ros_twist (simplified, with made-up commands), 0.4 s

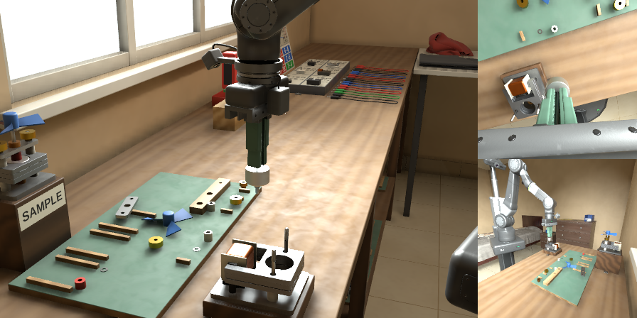R 448 213 187, 0 0 -100, 14 -99 0, 6. Base. Camera -18 809 466, 61 -72 -35, -76 -65 0

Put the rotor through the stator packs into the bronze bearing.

twist: {linear: {x: -0.182, y: 0.132, z: 0.030}, angular: {x: 0.01, y: 0.00, z: 0.38}}
gripper: {position: 0.000}
cmd_vel: {linear: {x: 0.000, y: 0.000}, angular: {z: 0.000}}
